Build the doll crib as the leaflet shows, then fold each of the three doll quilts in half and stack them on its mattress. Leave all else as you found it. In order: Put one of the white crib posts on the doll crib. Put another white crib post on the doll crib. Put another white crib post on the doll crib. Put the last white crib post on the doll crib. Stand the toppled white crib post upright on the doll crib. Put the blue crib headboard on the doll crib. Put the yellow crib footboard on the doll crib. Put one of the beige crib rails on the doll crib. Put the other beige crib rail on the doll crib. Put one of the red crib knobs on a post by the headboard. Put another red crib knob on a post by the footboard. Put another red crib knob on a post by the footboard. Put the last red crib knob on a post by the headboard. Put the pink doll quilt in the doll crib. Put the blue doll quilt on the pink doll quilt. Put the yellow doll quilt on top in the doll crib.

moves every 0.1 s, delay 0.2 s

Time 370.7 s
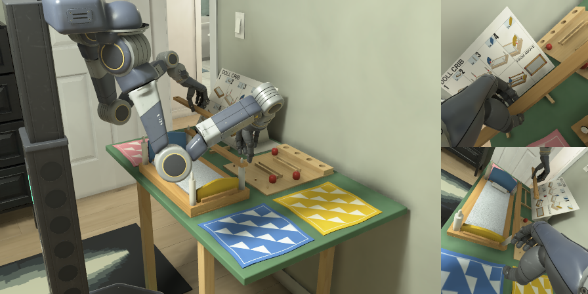C523 R518641569500600500470500595046t515516624i521577626m504577625r487577621l472580609e468625519 L476647696500600500409500458022t515473625i521436625m504437625r487440622l472440609e405630638

L493497465
L493498465499501500500
L493498466
L493498466
L493498466
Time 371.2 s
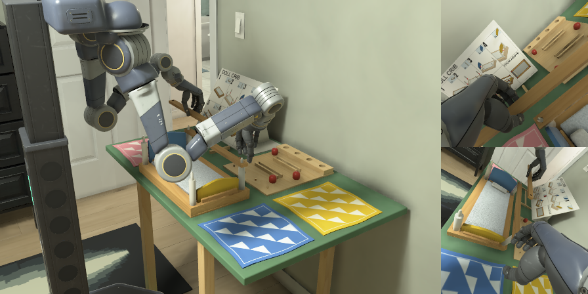C523 R518641569500600500470500595046t515516624i521577626m504577625r487577621l472580609e468625519 L472645677500600500409500459022t515473625i521436625m504437625r487440622l472440609e395632629

L492498466500501500500
L491498466
L491499466
L490499466
L490499467499500501500
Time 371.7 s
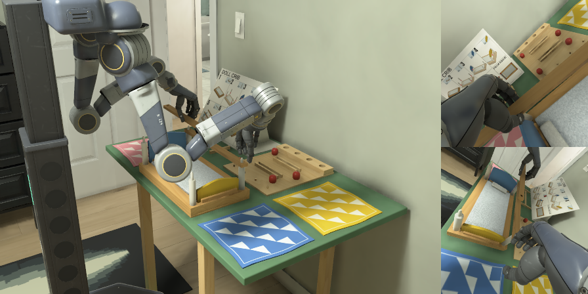C523 R518641569500600500470500595046t515516624i521577626m504577625r487577621l472580609e468625519 L468645658501600500409501459022t515473625i521436625m504437625r487440622l472440609e383631623

L490500467t498480493i500510497m500503499r501505498
L489500467
L488500467500501501500
L488501467
L488501467
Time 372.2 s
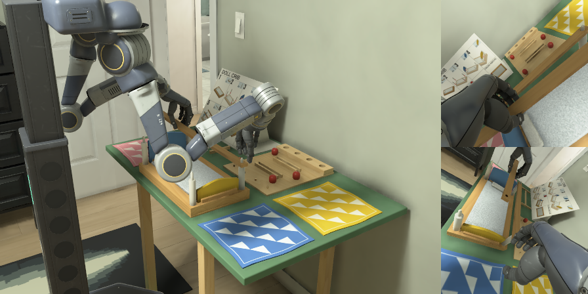C523 R518641569500600500470500595046t515516624i521577626m504577625r487577621l472580609e468625519 L463645639500600500409499460022t514473624i521436625m504437625r487440622l472440609e371629620

L488501467499500501500
L488500467
L488501468
L489503470
L490506473
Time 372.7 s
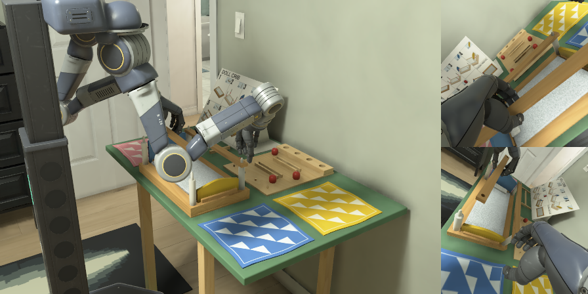C523 R518641569500600500470500595046t515516624i521577626m504577625r487577621l472580609e468625519 L456645621498600499408498460022t514473624i521436625m504437625r487440622l472440609e363626622

L493509479
L495510486499500501500
L497508492
L498505496
hold
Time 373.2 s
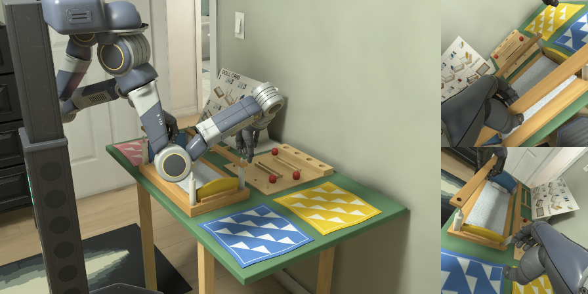C523 R518641569500600500470500595046t515516624i521577626m504577625r487577621l472580609e468625519 L453649609497600499408497460022t514473624i521436625m504437625r487440622l472440609e361625625

hold
L499500500
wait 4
L498499501t500481494i499510497
hold
hold
hold
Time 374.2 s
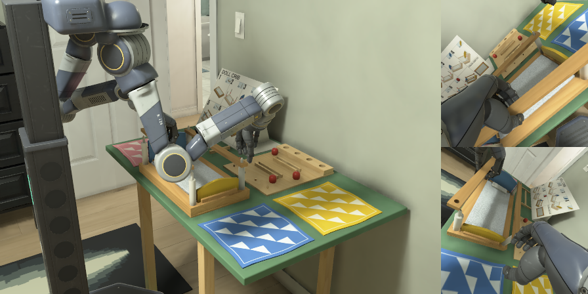C523 R518641569500600500470500595046t515516624i521577626m504577625r487577621l472580609e468625519 L452650609497600498408497460022t514473624i521436625m504437625r487440622l472440609e360625625

L500501500
L500502500501499499500
L499502500501498499500
L499503500500498500500
L499503500500498500500
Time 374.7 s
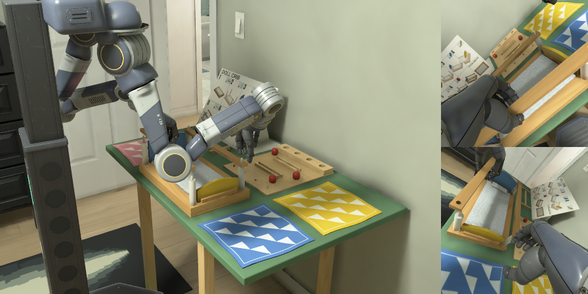C523 R518641569500600500470500595046t515516624i521577626m504577625r487577621l472580609e468625519 L453651609498600499409498459022t515473624i521436625m504437625r487440622l472440609e360625625

L499503500500498499500
L499502500
L499500500500499500500
hold
hold
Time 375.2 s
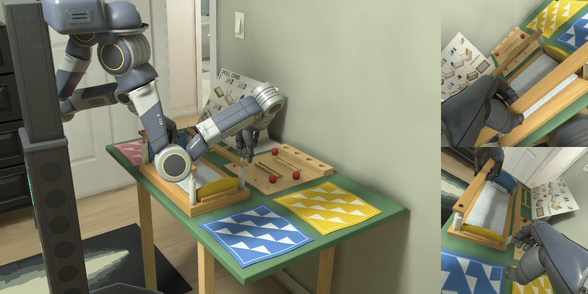C523 R518641569500600500470500595046t515516624i521577626m504577625r487577621l472580609e468625519 L453653609498600499410498456022t515473624i521436625m504437625r487440622l472440609e359625625

L499500500
L499501500
L499503500500501500500
L499503500
L499503500
L499503500
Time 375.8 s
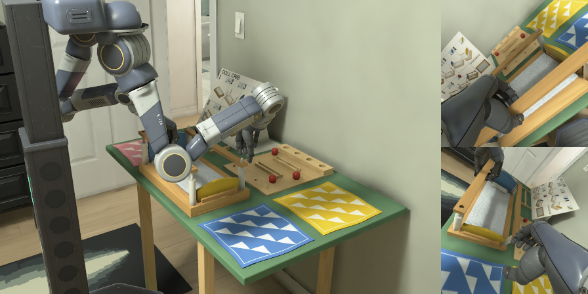C523 R518641569500600500470500595046t515516624i521577626m504577625r487577621l472580609e468625519 L453653609498600499410498456022t515473624i521436625m504437625r487440622l472440609e359625625

L499503500
L499502500
L499502500
L499503500
L499503500
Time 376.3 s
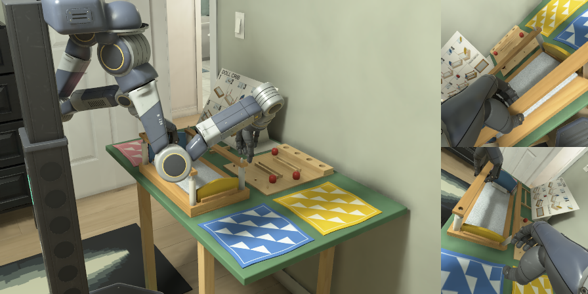C523 R518641569500600500470500595046t515516624i521577626m504577625r487577621l472580609e468625519 L453655609498600499410498456022t515473624i521436625m504437625r487440622l472440609e358624625

L499503500
L498503500
L498503500
L499503500
L500503500
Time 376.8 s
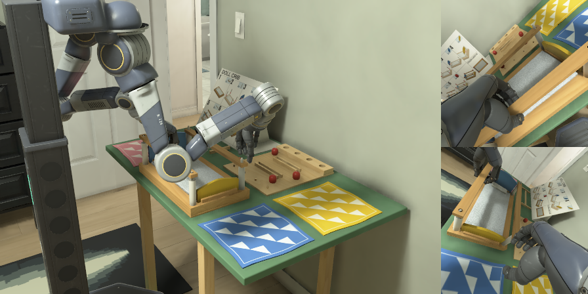C523 R518641569500600500470500595046t515516624i521577626m504577625r487577621l472580609e468625519 L453657609498600499410498456022t515473624i521436625m504437625r487440622l472440609e358624625

L499503501
L499503501
L499503500
L499502500t498481494r501506498
L499502500
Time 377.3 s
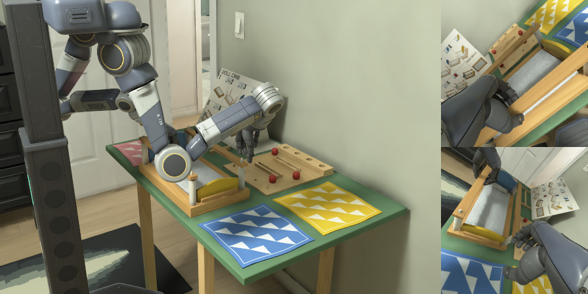C523 R518641569500600500470500595046t515516624i521577626m504577625r487577621l472580609e468625519 L453659609498600499410498456022t515473624i521436625m504437625r487440622l472440609e357623625

L499503500
L499503500
L499503500
L499504500
L499499500
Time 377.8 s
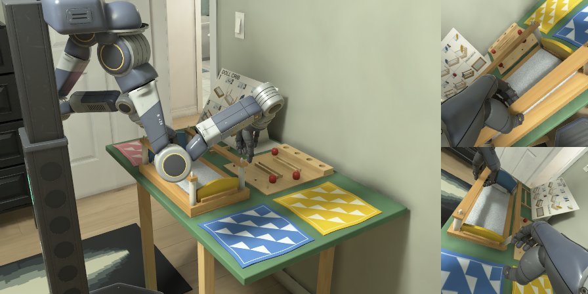C523 R518641569500600500470500595046t515516624i521577626m504577625r487577621l472580609e468625519 L453661609498600499410498456022t514473624i521436625m504437625r487440622l472440609e357623625

hold
L499500500
hold
hold
hold
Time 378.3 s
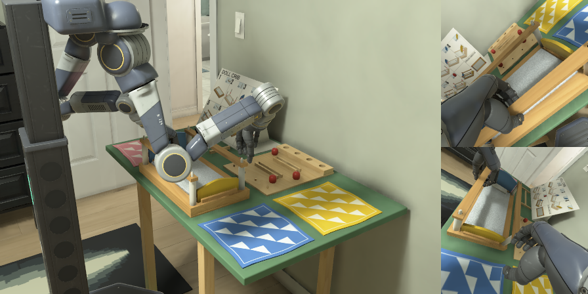C523 R518642569500600500470500595046t515516624i521577626m504577625r487577621l472580609e468625519 L453661609498600499410498456022t514473624i520436625m504437625r487440622l472440609e357623625

Lt499484496i500508498m500503499r501504498
Lt499494499i500503500m500501500r500502499
Lt500501500i500499500m500499500r500499500l500499500
Lt500502500i500498500m500498500r500498500l500498500
Lt500503500i500497500m500496500r500497500l500496500
Lt500503500i500496500m500495500r500496500l500495500
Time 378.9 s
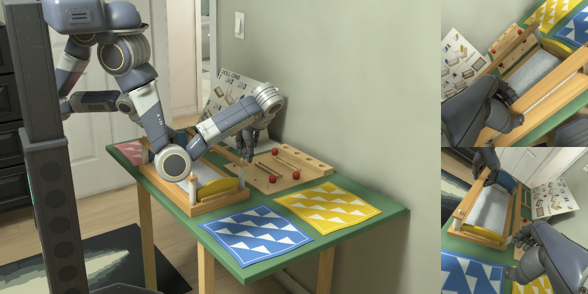C523 R518641569500600500470500595046t515516624i521577626m504577625r487577621l472580609e468625519 L453661609498600499410498456025t515475624i521435626m504437625r487439622l472440609e357623625

Lt500507500i500491500m500490500r500486500l499486500
Lr500489500l499486500
Lt500503500r500491500l501489500
Lm500498500r500497500
hold
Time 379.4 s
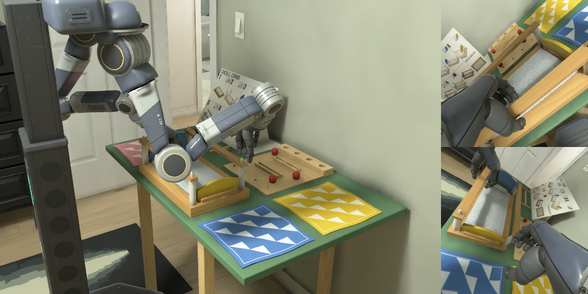C523 R518641569500600500470500595046t515516624i521577626m504577625r487577621l472580609e468625519 L453661609498600499410498456042t515482624i521426626m504426625r487426622l471424610e357623625

hold
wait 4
R500499503500502500500t500503500i500498500m500499500r501499500l500498500 L499495500
R502499506500505500500t501508499i500496499m500498499 L499490500
R504500509500509500500t500504500i500498500m500499500r500499500 L499485501500500499500
R506500513500511500500t500499500 L500481502
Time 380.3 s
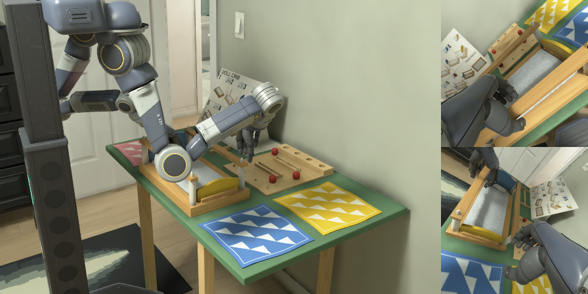C523 R519641570500600500472500596044t515518624i521576626m504577625r488577621l472579609e468625519 L453659609498600499410498456042t515482624i521425626m504425625r487424622l473422610e357623625

R507500516500513500500 L504480503501501499500
R509500518500516499500 L508482506501501499500
R509500518500517499500 L513488511500502499500
R509500519500516500500 L518494515500503500500
R509500519500516500500 L521497517500503500500
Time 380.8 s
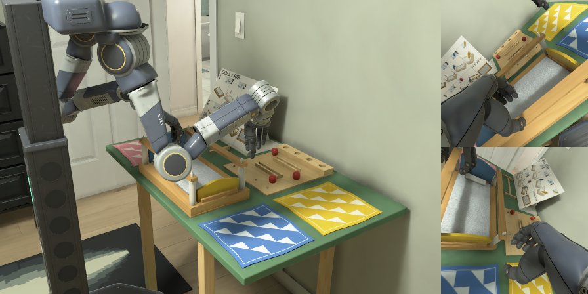C523 R523642578500600500497500600042t515519624i521575626m504576625r487576621l472578609e467626522 L456650611500600500409500458042t515482624i521425626m504425625r487424622l473422610e361626625

R510500518500516499500 L522499518500503500500
R509500518500516499500 L523500519500503500500
R509499519500517499500 L523500519500503499500
R509499519500517499500 L522500518500503499500
R509500518500516500500 L522500518500503499500
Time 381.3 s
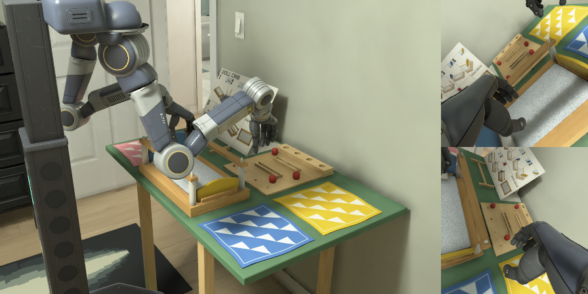C523 R529642588500600500529500596042t515519624i521575626m504576625r487576621l472578609e468626526 L469649621499600500407499463042t515482624i521425626m504425625r487424622l473422610e372629625

R509501518500516500500 L522500518500503500500
R509502518500516499500 L522500518500503500500
R508503517500516499500 L523500518500503499500
R507504516501517500500 L523500518500503499500
R507506516501517500500 L522500519500503500500
